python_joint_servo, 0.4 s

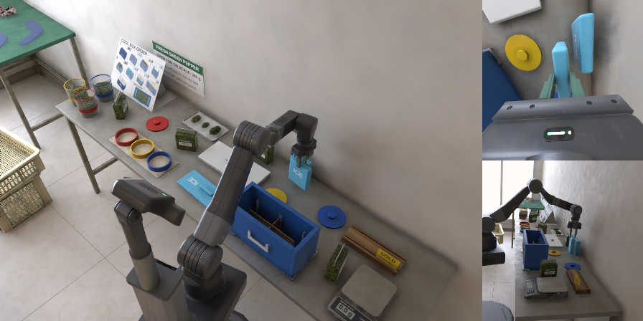R joints 6 56 50 0 74 -72, 714 -132 970, 0 0 -100, 91 -40 0, 28. Torso joints 481. Base. Camera -535 -455 2261, 63 31 -71, 44 -90 0
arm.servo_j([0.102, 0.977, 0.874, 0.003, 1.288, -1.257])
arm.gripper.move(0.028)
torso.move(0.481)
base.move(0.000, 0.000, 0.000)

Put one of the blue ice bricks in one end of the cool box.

arm.servo_j([0.108, 0.868, 0.756, 0.003, 1.516, -1.227])
arm.gripper.move(0.000)
